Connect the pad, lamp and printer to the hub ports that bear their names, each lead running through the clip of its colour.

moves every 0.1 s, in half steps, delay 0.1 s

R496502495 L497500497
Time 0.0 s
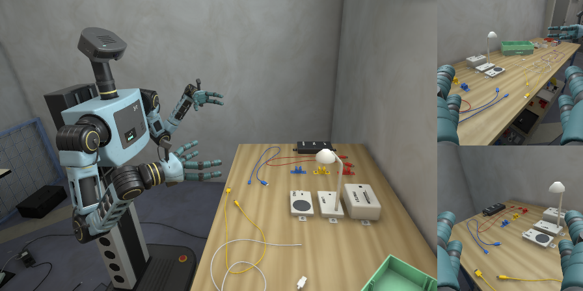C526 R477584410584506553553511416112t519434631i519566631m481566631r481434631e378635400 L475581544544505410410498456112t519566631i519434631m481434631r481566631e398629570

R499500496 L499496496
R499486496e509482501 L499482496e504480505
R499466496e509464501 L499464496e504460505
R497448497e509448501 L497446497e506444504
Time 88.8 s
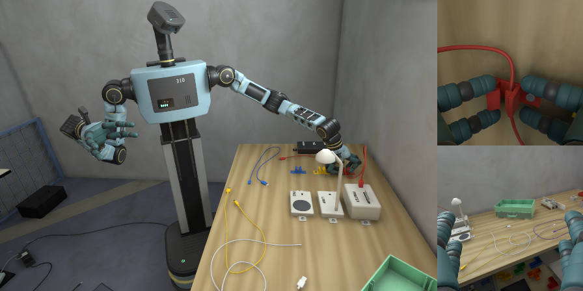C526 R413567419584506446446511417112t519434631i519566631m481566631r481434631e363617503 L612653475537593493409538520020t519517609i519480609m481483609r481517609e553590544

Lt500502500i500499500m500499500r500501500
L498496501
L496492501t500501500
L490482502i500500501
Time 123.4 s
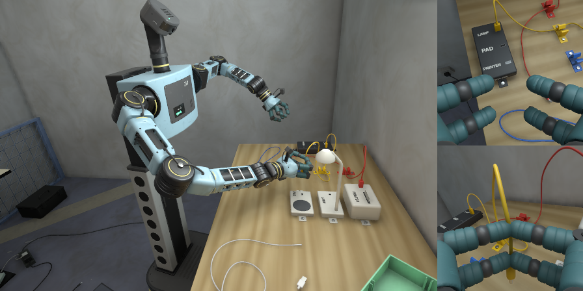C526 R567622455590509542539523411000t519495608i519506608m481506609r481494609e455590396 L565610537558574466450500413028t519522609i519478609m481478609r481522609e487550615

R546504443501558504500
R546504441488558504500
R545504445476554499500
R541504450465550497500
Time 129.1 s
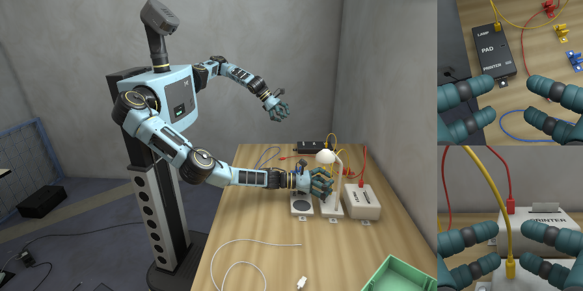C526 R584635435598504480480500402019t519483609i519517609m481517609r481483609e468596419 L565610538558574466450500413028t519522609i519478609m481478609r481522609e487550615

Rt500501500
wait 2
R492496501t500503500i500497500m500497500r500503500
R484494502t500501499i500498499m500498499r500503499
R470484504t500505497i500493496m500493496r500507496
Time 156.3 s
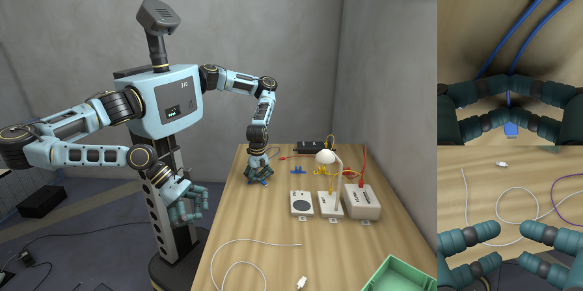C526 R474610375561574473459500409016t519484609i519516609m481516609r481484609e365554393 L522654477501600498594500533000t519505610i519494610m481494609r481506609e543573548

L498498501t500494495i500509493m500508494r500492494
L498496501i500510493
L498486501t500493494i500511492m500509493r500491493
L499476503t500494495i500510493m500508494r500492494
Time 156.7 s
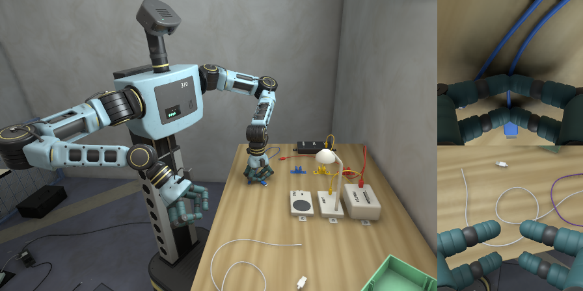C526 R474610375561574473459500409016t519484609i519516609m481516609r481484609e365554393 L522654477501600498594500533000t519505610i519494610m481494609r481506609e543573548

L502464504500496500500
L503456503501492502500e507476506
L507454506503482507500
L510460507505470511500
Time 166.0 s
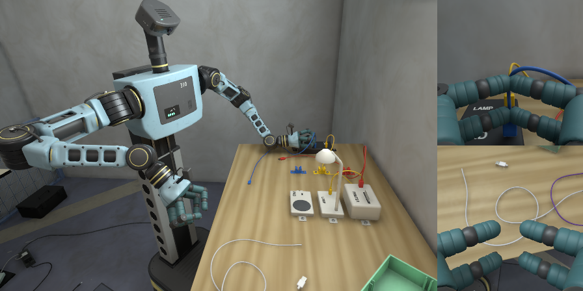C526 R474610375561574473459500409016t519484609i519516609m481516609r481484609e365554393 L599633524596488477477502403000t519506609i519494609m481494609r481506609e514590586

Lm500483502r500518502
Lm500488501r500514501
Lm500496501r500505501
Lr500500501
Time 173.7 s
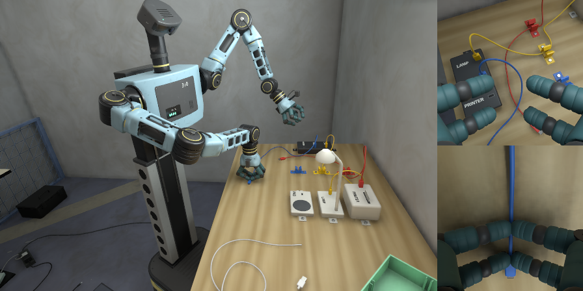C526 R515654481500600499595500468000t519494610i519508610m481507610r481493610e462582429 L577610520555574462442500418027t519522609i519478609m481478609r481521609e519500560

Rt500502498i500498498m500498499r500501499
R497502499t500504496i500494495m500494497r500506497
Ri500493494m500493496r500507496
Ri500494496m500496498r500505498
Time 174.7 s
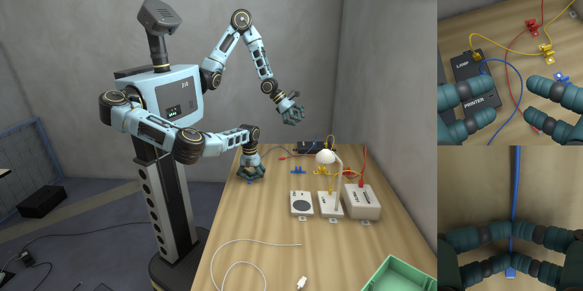C526 R515654481500600499595500468000t519495610i519508610m481506609r481494609e462582429 L577610520555574462442500418027t519522609i519478609m481478609r481521609e519500560

R497488499i500490493m500492494r500508494
R497478499t500507495i500489492
R497466499502502499500t500507494m500491493r500509493
R500456496505504496500i500488491
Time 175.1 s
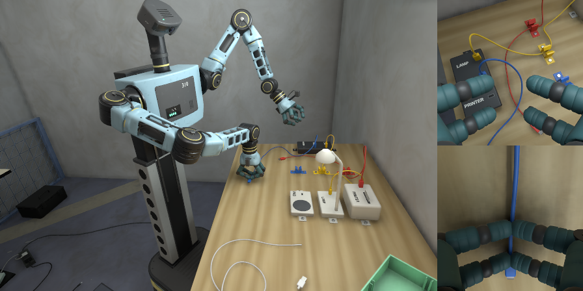C526 R515653481500600499595500468000t519495610i519508610m481506609r481494609e462582428 L577610520555574462442500418027t519522609i519478609m481478609r481521609e519500560

R504452489511508491500t500508493i500488490m500490492r500510492
R507456481519514485500i500487490
R510462473528520479500i500487489m500489491r500511491
R513472466534524473500t500509492m500488490r500512490e443520425
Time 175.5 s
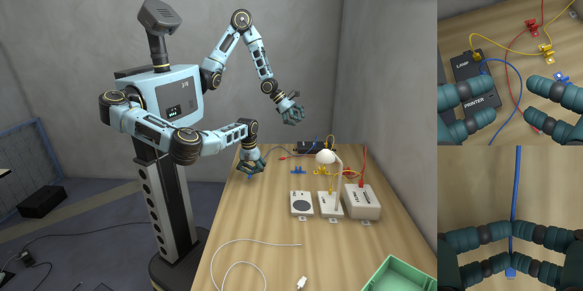C526 R516646480504600504593498465000t519495610i519507610m481506609r481494609e461580422 L577610520555574461442500418027t519522609i519478609m481478609r481521609e519500560

R515478460539528469500i500486488
R517482459542530467500m500487489r500513489
R517484459544532467500t500510492i500485487
R517484459544532467500t500510491i500484486m500486488r500514488
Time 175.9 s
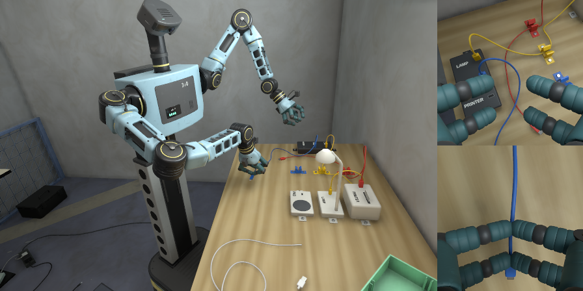C526 R520641473525593526585492447000t519496610i519507610m481506609r481494609e451583410 L577610520555574461442500418027t519522609i519478609m481478609r481521609e519500560

R517486461544532467500
R517486461543530465500t500511490i500483485m500485487r500515487
R517486461541530466500m500485486r500515486
R517486461541530466500i500483484
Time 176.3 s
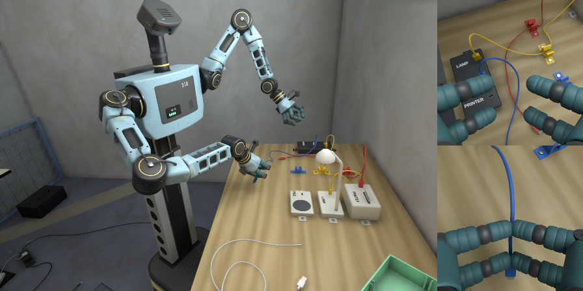C526 R523639468545580539573492433000t519496610i519507610m481506609r481494609e437589401 L577610520555574461442500418027t519522609i519478609m481478609r481521609e519500560

R520486458541530464500t500512489i500482483m500484485r500516485
R522484452539528460500
R529480447534522458500
R534476440528516456500
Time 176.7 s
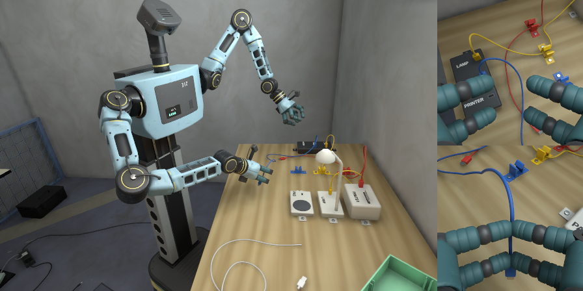C526 R528635460569555546558496418000t519496609i519507610m481506609r481494609e424594399 L577610520555574461442500418027t519522609i519478609m481478609r481521609e519500560

R544470438526512455500
R556466435524514456500
R567462434522518457500
R572464441521524460500r500516484
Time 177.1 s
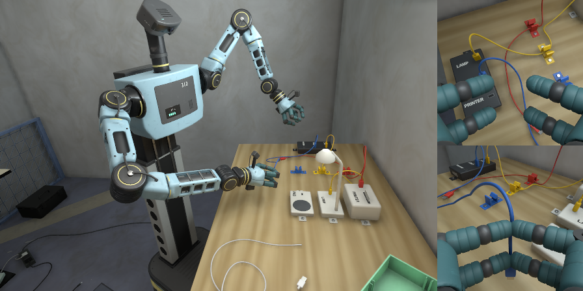C526 R535631452582532548552496414000t519496609i519507610m481506609r481494609e423590396 L577610520555574462443500418027t519522609i519478609m481478609r481521609e519500560

R569466458519530465500
R562474472517538470500
R553484482513546476500e494598578
R545496488510552482500e495598590
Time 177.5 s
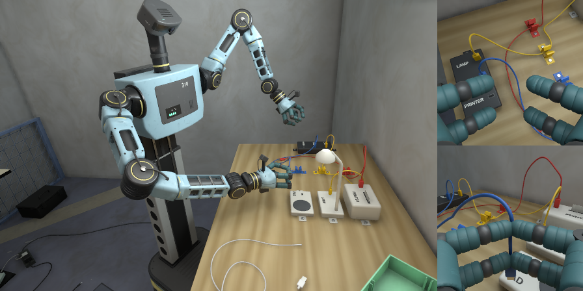C526 R549624443594507534534497406000t519496609i519507610m481506609r481494609e430590398 L577610520555574462442500418027t519522609i519478609m481478609r481521609e519500560

R539504493505556487500
R535510495504558489500
R531516497503556492500
R526520499501552493500
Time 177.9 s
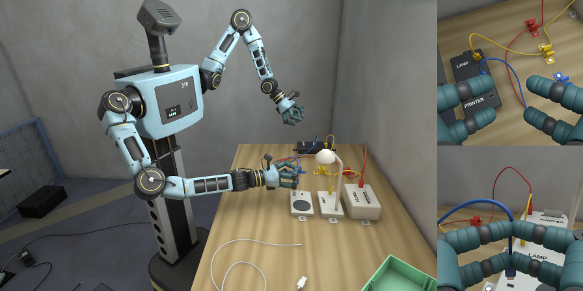C526 R556624441600498504504498400000t519496609i519507610m481506609r481494609e431604413 L577610520555574462443500418027t519522609i519478609m481478609r481521609e519500560

R518526501500542496500
R510528502499530498500
R505526502
R501520502502508499500
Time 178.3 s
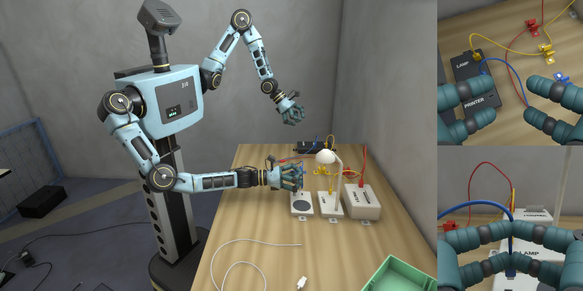C526 R559628440598496482482498402000t519496609i519507610m481506609r481494609e436608425 L577610520555574462443500418027t519522609i519478609m481478609r481521609e519500560

R498514501
hold
R497502499500500500500
hold
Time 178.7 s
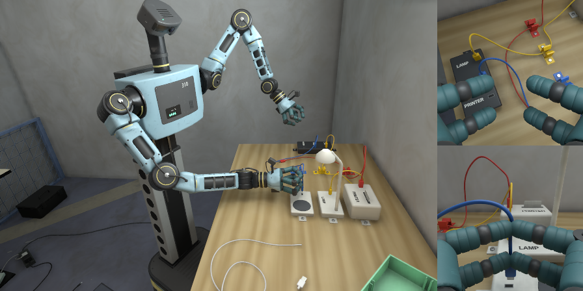C526 R560632440598495479479499402000t519496609i519507610m481506609r481494609e438608428 L577610520555574462442500418027t519522609i519478609m481478609r481521609e519500560

hold
R498500501
R498502501
R499504503499498498500
R499508503
R498510501
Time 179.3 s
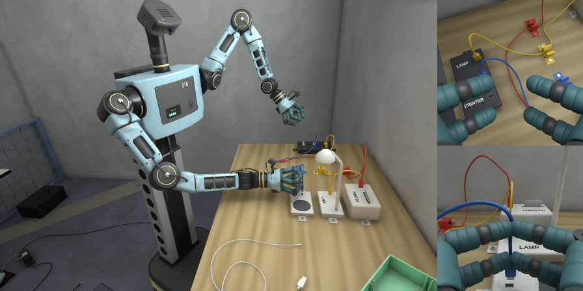C526 R560632440598495479479499402000t519496609i519507610m481506609r481494609e438608428 L577610520555574462443500418027t519522609i519478609m481478609r481521609e519500560

R498512501
R497512499
R498512501
R497512499
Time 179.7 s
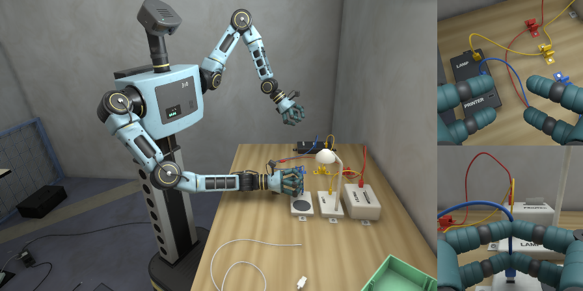C526 R560634440598495480480499402000t519496609i519507610m481506609r481494609e439608429 L577610520555574462443500418027t519522609i519478609m481478609r481521609e519500560

R498512501
R496514500
R496518500
R497520499
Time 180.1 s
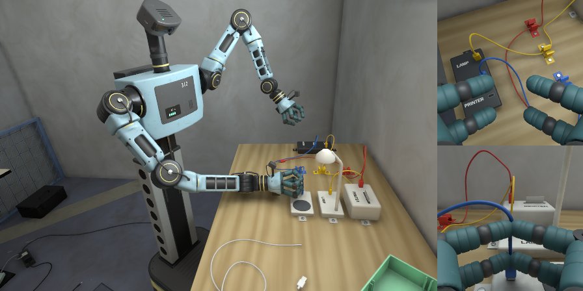C526 R560635441598494480480499402000t519496609i519507610m481506609r481494609e440607430 L577610520555574462442500418027t519522609i519478609m481478609r481521609e519500560

R497520499
R497516499
hold
R502500499500500500500
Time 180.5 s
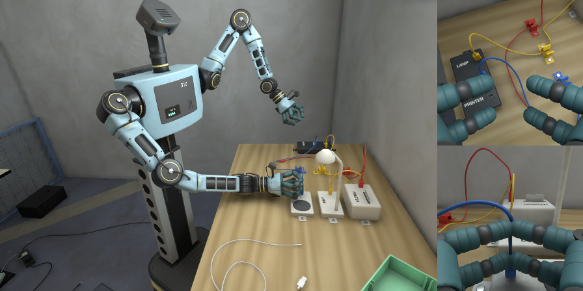C526 R560636440598494480480499402000t519496609i519507610m481506609r481494609e441607431 L577610520555574462442500418027t519522609i519478609m481478609r481521609e520500560

R499500498
hold
hold
hold
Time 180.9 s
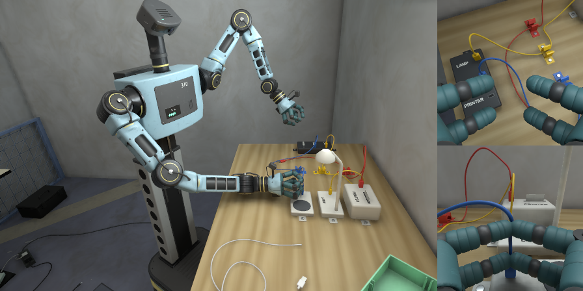C526 R560636440598494480480499402000t519496609i519507610m481506609r481494609e440607430 L577610520555574462442500418027t519522609i519478609m481478609r481521609e519500560

hold
R496500500
Rt500508492i500486487m500488489r500512489
R497498499t500497497i500499495m500500496r500500496
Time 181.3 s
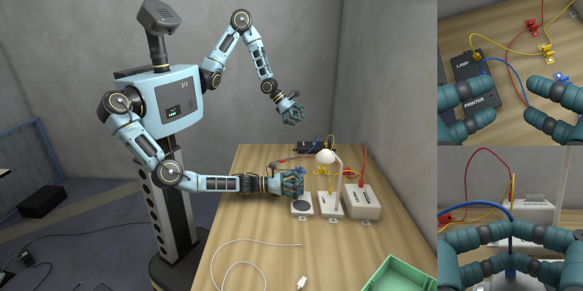C526 R560636440598494480480499402000t519496609i519507610m481506609r481494609e440607430 L577610520555574462443500418027t519522609i519478609m481478609r481521609e519500560

Rt500488499i500510499m500511500r500488500
Rt500488500i500513500m500514501r500486501
Rt500487502i500513502m500514502r500484502
Rt500493501i500507501m500508501r500492501
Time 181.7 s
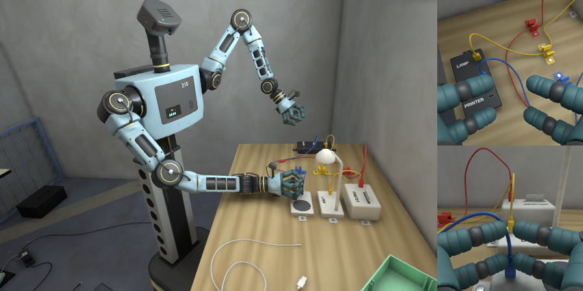C526 R560636440598494480480499402010t519487608i519513608m481513608r481487608e440607430 L577610520555574462443500418027t519522609i519478609m481478609r481521609e519500560

R496498502m500503500r500497500
hold
Rr500501500
R496498500
R496498500
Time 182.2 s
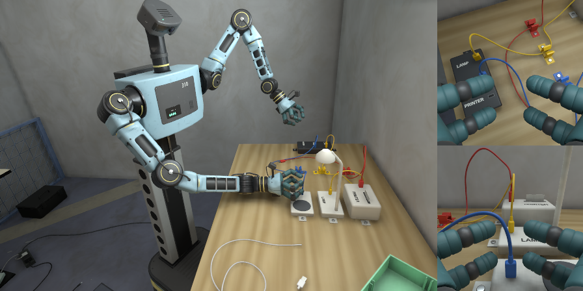C526 R560636441598494480480499402024t519480609i519520609m481520609r481480609e440607430 L577610520555574462442500418027t519522609i519478609m481478609r481521609e519500560

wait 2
R492498502 L496500495500506500500t500495500i500505500m500505500r500495500
R483496501 L494500492499514503500
R468492502 L491504484498526505500m500505500
R453486502 L484508479497538508500t500495500i500505500m500505500r500495500
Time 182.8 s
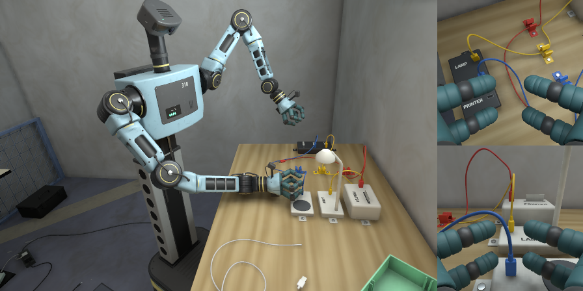C526 R559636441598494480480499402024t519480609i519520609m481520609r481480609e439608430 L577610519553574460440500420021t519518609i519481609m481481609r481519609e519501562

R433476502 L474516477497550512500t500499500i500502499m500502499r500498499
R421464501 L462524475500560515500t500496498i500507496m500507496r500493496
R419448500499498498500 L450534477506566517500t500499500i500502499m500503499r500498499
R422434498500496500500 L437544478512568517500t500496498i500506497m500507497r500494497
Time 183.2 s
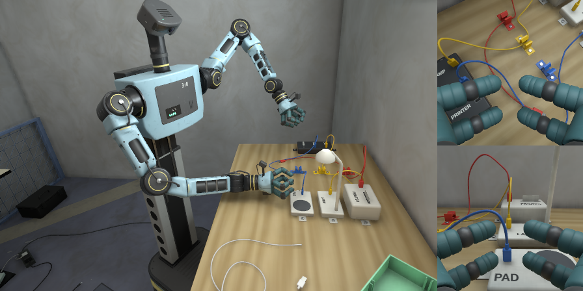C526 R550633441598495480480499402024t519480609i519520609m481520609r481480609e429611425 L573613515537577447422494438014t519515608i519485608m481485608r481514608e518513582

R430428491499488503500 L427552481519568518500t500500501i500500501m500500501r500500501
R436428476496480506500e436464413 L421556486525566517500i500499502m500498502r500501502
R434438453495464513500e441422371 L422556489532562512500r500503503
R430448433496454520500e440376345 L423556491536560507500
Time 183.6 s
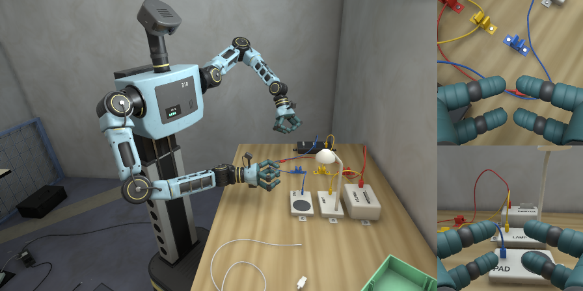C526 R539624441599496483483498401024t519480609i519520609m481520609r481480609e416611415 L564620512511582444406490467008t519513608i519489607m481490607r481511607e520531592

R418458412503448530500e427342346 L429556489542558500500i500499501
R408462399510448537500e416326374 L433554484544556495500
R400464392518454544500e404332410 L441552481545552488500
R394466390523462551500 L447550480544548482500
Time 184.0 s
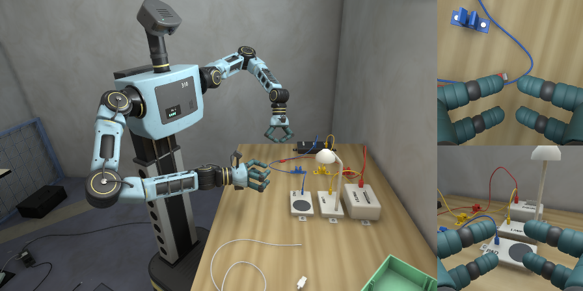C526 R528616430599508509509497400024t519480609i519520609m481520609r481480609e404588391 L551630510490592463401490501011t519513609i519487609m481487609r481513609e526544590

R393468391526474556500 L456552476540542477500
R392470394526486556500 L461554474536536477500
R392472395524498557500 L468554473527530481500
R394478399519510555500 L477552478518520487500
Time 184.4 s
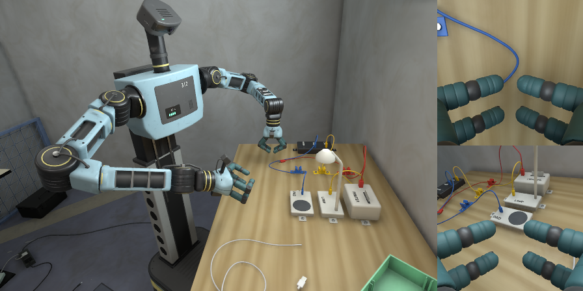C526 R508610411588536532528518406024t519480609i519520609m481520609r481480609e388566384 L542640507494599491404497528011t519514609i519487609m481487609r481514609e525576585

R398484402512522554500 L486542489509512491500
R402490406503532549500 L492530497
R412496415491540544500 L496516502
R424500421482546537500
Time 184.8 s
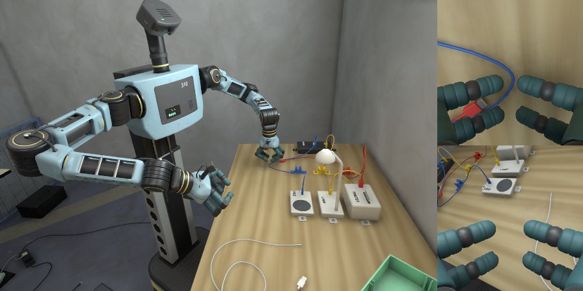C526 R491608395576558529511532406024t519480609i519520609m481520609r481480609e375556387 L539648504500600500407500537011t519514609i519487609m481487609r481514609e524585580

R437504430474550530500
R448506436469550523500
R458508447465546516500
R467508456466540511500
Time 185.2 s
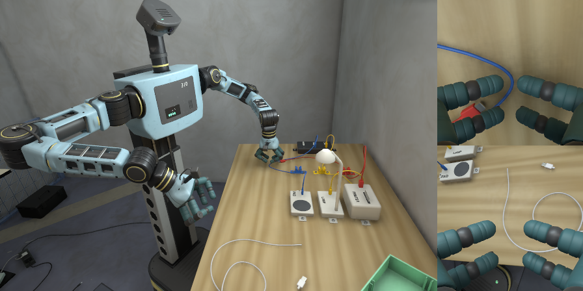C526 R479609382568573502481520404024t519480609i519520609m481520609r481480609e367553391 L539649504500600500407500537011t519514609i519487609m481487609r481514609e524585580

R477506469472530506500
R486502480479522503500
R493500490
R497500497494506501500
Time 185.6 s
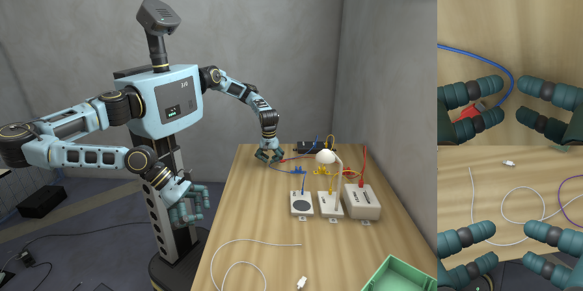C526 R474610376562575477462503407024t519480609i519520609m481520609r481480609e365553393 L539649504500600500407500537011t519514609i519487609m481487609r481514609e524585580

hold
hold
hold
hold
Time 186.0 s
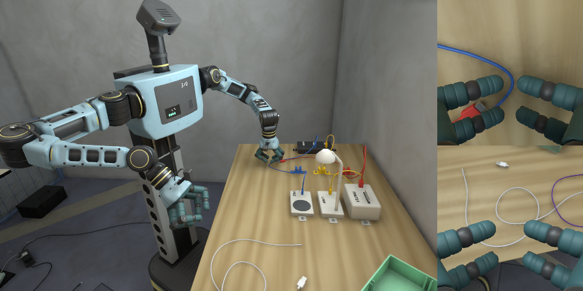C526 R474611375562574473460500408024t519480609i519520609m481520609r481480609e365553392 L539649504500600500407500537011t519514609i519487609m481487609r481514609e524585580

hold
R500498500 L501500502
L502502504
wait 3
L499498503500504500500
L499498503502510499500
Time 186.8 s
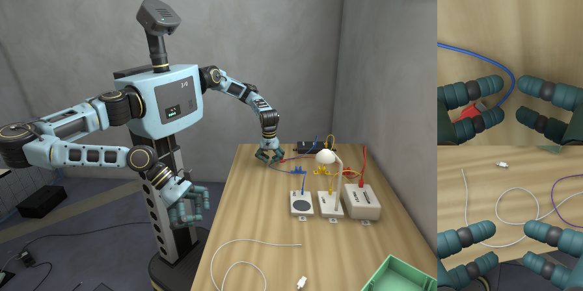C526 R474610375562574473460500408024t519480609i519520609m481520609r481480609e366553392 L539649505500600500407500537011t519514609i519487609m481487609r481514609e524585580

L502498504502520499500
L504500505500528500500
L505502506500534500500
L505504506500534500500
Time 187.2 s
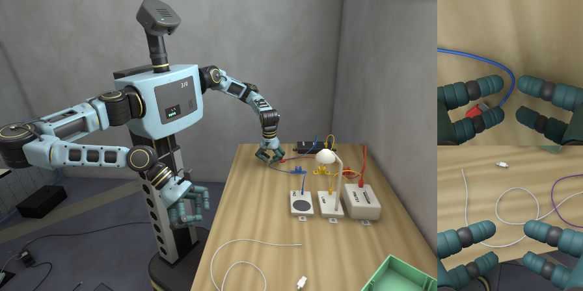C526 R474610375562574473460500408024t519480609i519520609m481520609r481480609e366553392 L540649505500600500411500546011t519514609i519487609m481487609r481514609e525585580

L503510507500530500500
L503516507500522500500
L502524504500514500500
L501526502
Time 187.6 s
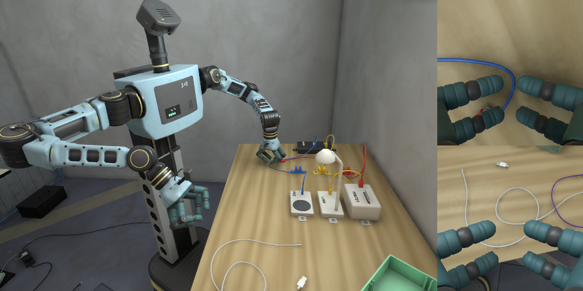C526 R474610375562574473460500408024t519480609i519520609m481520609r481480609e366553392 L540651506500600500421500561011t519514609i519487609m481487609r481514609e525584580

L498524501
L499516503
L498508501
hold
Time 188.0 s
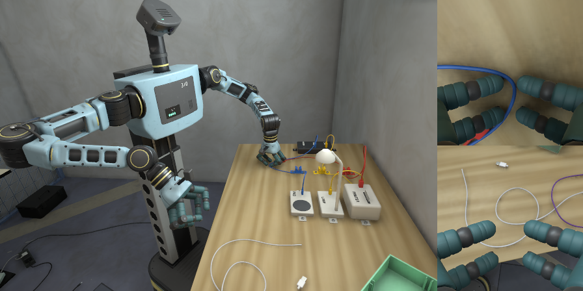C526 R474610375562574473460500408024t519480609i519520609m481520609r481480609e366553392 L541655506500600500423500563011t519514609i519487609m481487609r481513609e524585580

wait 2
Lt500496500i500505500m500505500r500495500
hold
Lt500496500
L499502503t500496501i500504501m500505501r500496501
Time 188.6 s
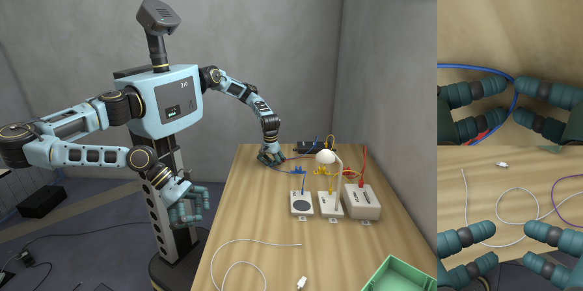C526 R474610375562574473460500408024t519480609i519520609m481520609r481480609e366553392 L541655506500600500423500563004t519510608i519490608m481490609r481510609e524585580

Lt500496501i500504501m500504501r500496501
Lt500496501i500504501m500505501r500496501
Lt500495500i500505500m500505500r500495500
R501500502 Lt500495500i500505500m500506500r500495500
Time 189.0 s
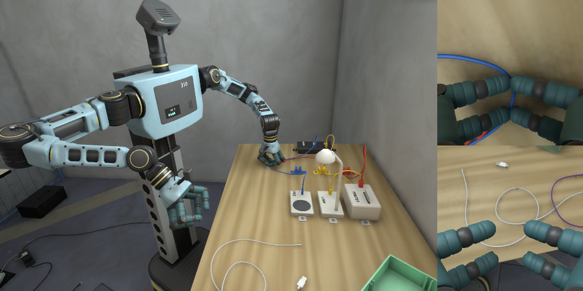C526 R474610375562574473460500408024t519480609i519520609m481520609r481480609e366553392 L541655506500600500423500563000t519507609i519493609m481493610r481507610e524585580

Lt500494499i500506499m500506499r500494499
Lt500499499i500506499r500494499
Lt500496497i500505496m500506496r500494496
Lt500491492i500512489m500513489r500487489
Lt500487488i500517483m500518482r500482482
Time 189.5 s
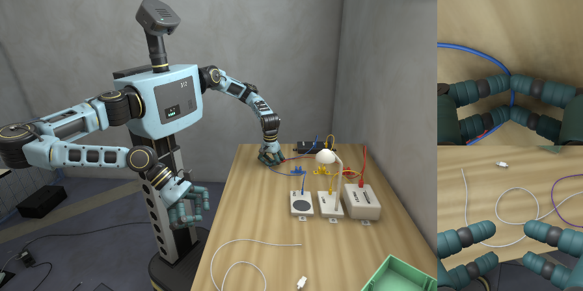C526 R474611375562574473460500408024t519480609i519520609m481520609r481480609e366553392 L541654506501600500422500563000t519506611i519494611m481494611r481506611e524585580

Lt500486487i500519481m500519480r500481480
Lt500487488m500519481r500481481
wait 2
L499500503
L498492501
L504478498
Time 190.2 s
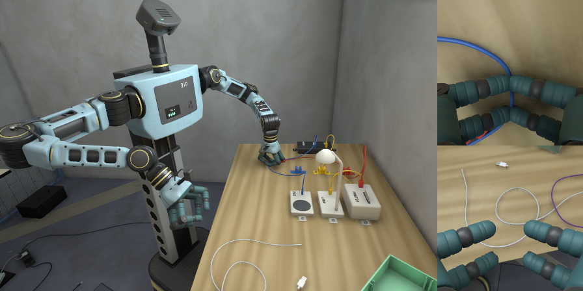C526 R474611375562574473460500408024t519480609i519520609m481520609r481480609e366553392 L541654506500600500422500563000t519505610i519494610m481495610r481506610e524585580

L506464495
L509460491
L511464491
L509476491
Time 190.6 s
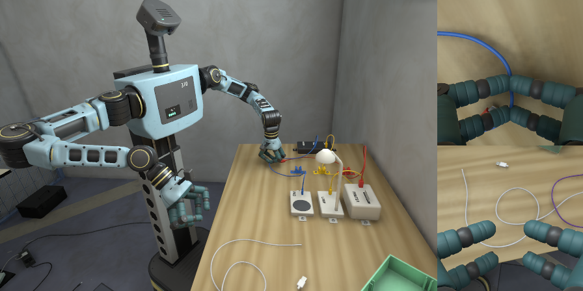C526 R474610375562574473460500408024t519480609i519520609m481520609r481480609e366553392 L542649505500600500422500563000t519505610i519494610m481495610r481506610e525584579

hold
L500496500
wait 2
L504496498499496498500
L509490491497490495500
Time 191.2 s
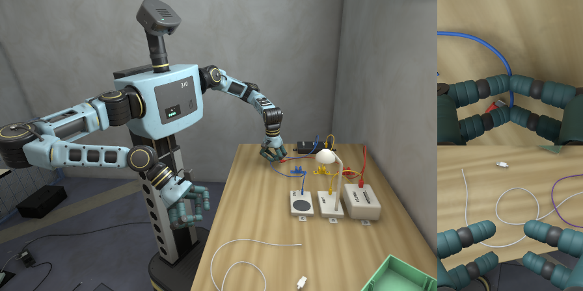C526 R474610375562574473460500408024t519480609i519520609m481520609r481480609e366553392 L543647504500600500422500563000t519505610i519494610m481495610r481506610e526584579

L519478485494482492500
L529468476492474486500
L543462469491466480500
L557464461491460471500
